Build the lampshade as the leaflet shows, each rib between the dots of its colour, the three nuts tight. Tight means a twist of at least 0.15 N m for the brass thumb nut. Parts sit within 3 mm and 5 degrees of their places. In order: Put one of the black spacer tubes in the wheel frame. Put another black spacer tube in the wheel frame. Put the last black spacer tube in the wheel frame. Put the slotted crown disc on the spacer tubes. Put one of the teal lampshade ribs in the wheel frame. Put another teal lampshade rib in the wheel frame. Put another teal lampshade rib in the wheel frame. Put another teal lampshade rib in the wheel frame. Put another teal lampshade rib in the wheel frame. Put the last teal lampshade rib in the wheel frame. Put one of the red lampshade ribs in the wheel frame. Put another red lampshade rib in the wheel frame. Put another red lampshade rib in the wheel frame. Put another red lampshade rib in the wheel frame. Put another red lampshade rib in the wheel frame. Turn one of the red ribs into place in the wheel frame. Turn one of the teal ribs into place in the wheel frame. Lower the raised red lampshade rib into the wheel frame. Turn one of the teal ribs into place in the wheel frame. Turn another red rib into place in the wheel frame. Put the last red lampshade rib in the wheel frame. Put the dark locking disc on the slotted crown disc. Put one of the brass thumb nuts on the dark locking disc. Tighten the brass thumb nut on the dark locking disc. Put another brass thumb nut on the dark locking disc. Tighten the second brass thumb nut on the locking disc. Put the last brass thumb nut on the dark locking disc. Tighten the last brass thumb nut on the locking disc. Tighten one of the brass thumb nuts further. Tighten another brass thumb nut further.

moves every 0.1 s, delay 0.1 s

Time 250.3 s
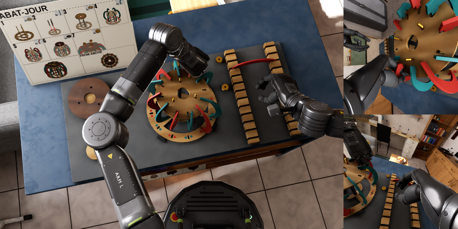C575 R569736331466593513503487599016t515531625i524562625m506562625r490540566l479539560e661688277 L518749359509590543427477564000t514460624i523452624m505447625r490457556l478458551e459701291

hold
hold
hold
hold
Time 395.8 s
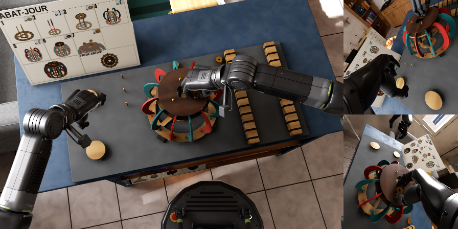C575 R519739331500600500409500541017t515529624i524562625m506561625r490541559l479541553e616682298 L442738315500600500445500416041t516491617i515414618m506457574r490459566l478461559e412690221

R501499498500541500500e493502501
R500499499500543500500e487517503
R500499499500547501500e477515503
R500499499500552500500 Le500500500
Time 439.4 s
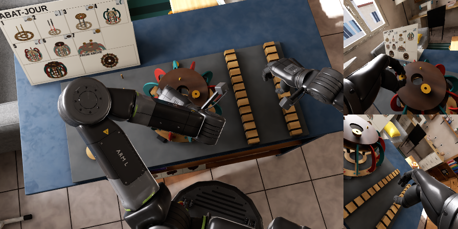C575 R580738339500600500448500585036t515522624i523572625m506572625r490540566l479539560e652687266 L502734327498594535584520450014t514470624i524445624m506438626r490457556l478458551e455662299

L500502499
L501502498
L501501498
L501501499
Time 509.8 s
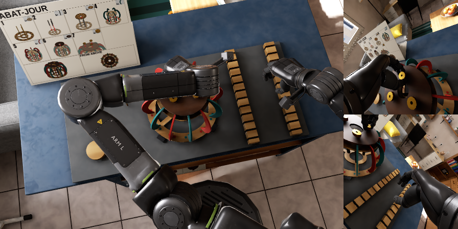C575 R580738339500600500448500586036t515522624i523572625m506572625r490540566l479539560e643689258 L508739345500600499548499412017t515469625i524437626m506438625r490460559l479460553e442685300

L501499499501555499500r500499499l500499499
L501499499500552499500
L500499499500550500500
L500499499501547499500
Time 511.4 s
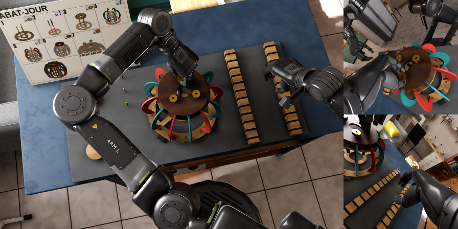C575 R580738339500600500448500586036t515522624i523572625m506572625r490540566l479539560e643689258 L508739345500600500433500574017t514469625i524438626m506437625r490458557l478458552e448684306

Lt500497500i500501500m500501500
L500498498500497500500t500501500i500499500m500499500
L500499498500481500500i500498500m500498500
L500499499501463500500t500501500i500498500m500498500
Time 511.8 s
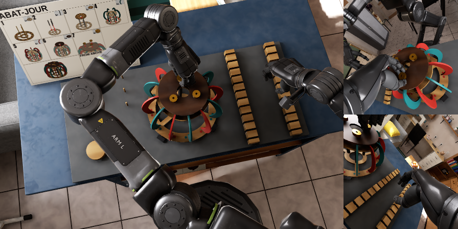C575 R580738339500600500448500586036t515522624i523572625m506572625r490540566l479539560e643689258 L508739345500600500434500575020t513471625i524437626m506437625r490458557l478458552e447684305

L499499499501453500500t501501500i500497500m500497500
L499499498500452500500t501505500i500495500m500495500r500501501l500501501
L500499498500451500500t502505499m500497500r500500502l500502504
L501499499501451500500t502494499i500505499m500503500r500502509l501502507e478517465
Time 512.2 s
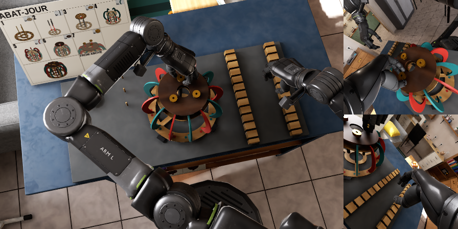C575 R580738339500600500448500586036t515522624i523572625m506572625r490540566l479539560e643689258 L507739345499600500402499520027t514474625i524432626m506432625r490459558l478459553e436690292

L501499499501452499500i500506500
L501498499501456499500t500495500m500504500e488514475
L501498499500471499500t500501500i499500500m500505500
Lt500498499i499502499m500502499
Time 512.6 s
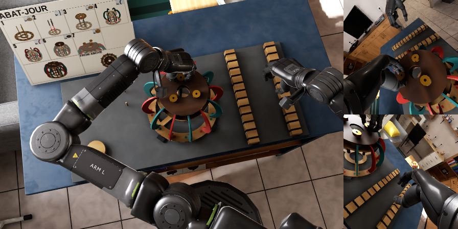C575 R580738339500600500448500586036t515522624i523572625m506572625r490540566l479539560e643689258 L508739345500600500410500456019t515470624i524437626m506435626r490460566l479461559e430696282

L500499499500498500500t501493498i499504499m500503498r500499498l500500498
L500499499t501494499i500502500m500501499r500500497
Lt501496499l501500497
Li500502499r500500497
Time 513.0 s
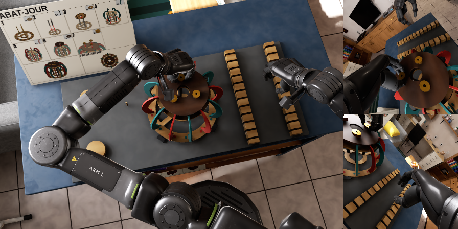C575 R580738339500600500448500586036t515522624i523572625m506572625r490540566l479539560e643689258 L508739345500600500412500452018t515470624i524437626m506436625r490460564l478461558e430696281

Lt500496499m500502499l501500498
Li499503499r500499498l500499498
L500500499m500503499r500499498
Lt500495499
Lr500499498l500500499
hold
Lt500495499l500500499
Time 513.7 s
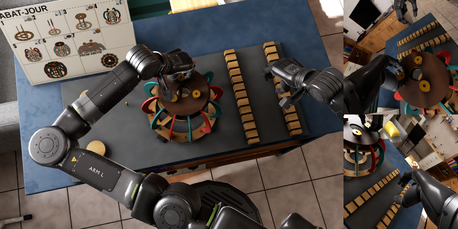C575 R580738339500600500448500586036t515522624i523572625m506572625r490540566l479539560e643689258 L508739345500600500412500452018t515469624i524437625m506436625r490459559l478460554e430696281

L500499499500503500500t500494499i500504499m500503499r500499499
L500499499500507500500r500499499l500499499
L501499499500508500500r500499499
hold
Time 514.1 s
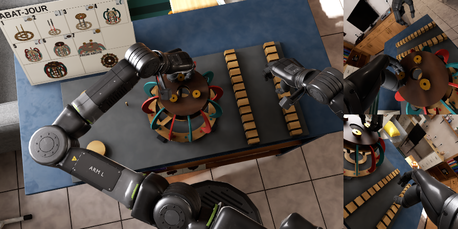C575 R580738339500600500448500586036t515522624i523572625m506572625r490540566l479539560e643689258 L508739345500600500409500459018t515469624i524437625m506436625r490458558l478459553e430695282

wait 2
L501500499t500490497i499505499m500505498
L501500499500501500500t501485495i498508498m500508497r500500499l501500499
L500501499500503501500
L500501499500505501500t501484495i498508497m500508497r500499498
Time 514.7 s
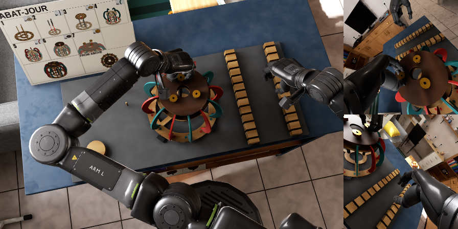C575 R580738339500600500448500586036t515522624i523572625m506572625r490540566l479539560e643689258 L508739345500600500408500462016t515468624i524438625m506436625r490458557l479459552e431695283

L501501499500514500500l500500499
L500501499500523500500t500485495
L500501499500528500500
L501501499500529500500
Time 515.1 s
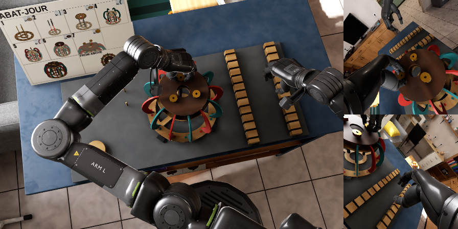C575 R580738339500600500448500586036t515522624i523572625m506572625r490540566l479539560e643689258 L508739345500600500401500488016t516468624i523438625m506437625r490457556l478459551e433693287

L501501499500530500500
L500501499500530500500
L500502499500529500500
L501502499500529501500e517489522
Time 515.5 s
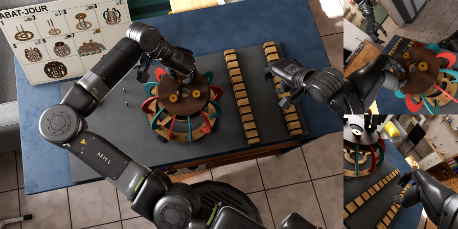C575 R580738339500600500448500586036t515522624i523572625m506572625r490540566l479539560e643689258 L508739345500600501405500530016t517468624i523438625m506437625r490457556l478459551e438689295

L501502499500530501500
L500502498500530500500t497485495
Re499500501 L500502498499529500500e519490520
L500502498499527501500
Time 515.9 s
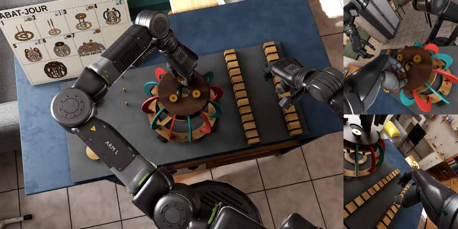C575 R580738339500600500448500586036t515522624i523572625m506572625r490540566l479539560e643689258 L508739345500600500425500566016t518468624i523438625m506438624r490457556l478459551e446685304

L500502499500518501500
L500502498500508500500t495484495i500508498m500506498
hold
hold
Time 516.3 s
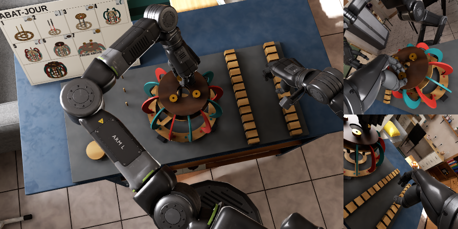C575 R580738339500600500448500586036t515522624i523572625m506572625r490540566l479539560e643689258 L508739345500600500436500577016t517468624i524438625m506437624r490457556l478459551e449684306

hold
Lt494485495i499507498
hold
hold
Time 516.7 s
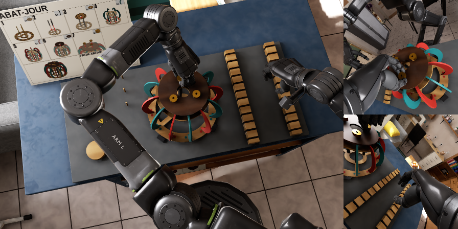C575 R580738339500600500448500586036t515522624i523572625m506572625r490540566l479539560e643689258 L508739345500600500436500577016t516468624i524438625m506437625r490457556l478459551e449684307

hold
Lt497491497i499504499m500504498
Lt500498500i500501500m500501500
Lt500501500i500499500m500499500
Lt500501500i500498500m500498500
Lt500502500i500497500m500498500
Lt500503500i500497500m500497500
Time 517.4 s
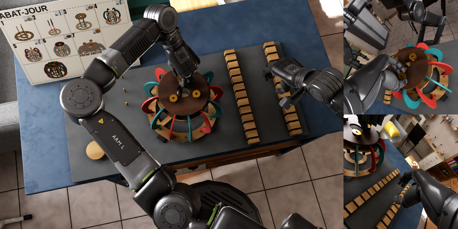C575 R580738339500600500448500586036t515522624i523572625m506572625r490540566l479539560e643689258 L508739345500600500436500577019t517470624i524437625m506435625r490457556l478459551e449684307

Lt499509500i500490500m500493500r500502502l500501501
Lt498511501i500489501r500503504l500501503
Lt498512501i499489501m500494501r500502507l501503504
Lt498510501i499496500m500496501l501501505
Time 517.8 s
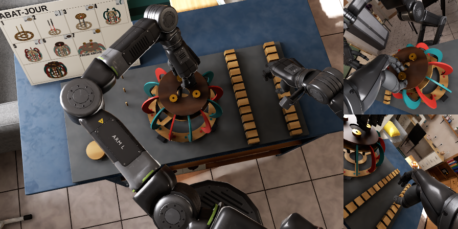C575 R580738339500600500448500586036t515522624i523572625m506572625r490540566l479539560e643689258 L508740345500600500437500577033t516475623i524426625m506429625r490460560l478460554e449684307

L500500499t498510501i500501500m500496501r500500504
L500499499t498508501l500500503
L500498499t499497501i500504501m500503501r500500503l500500503
Li500505500
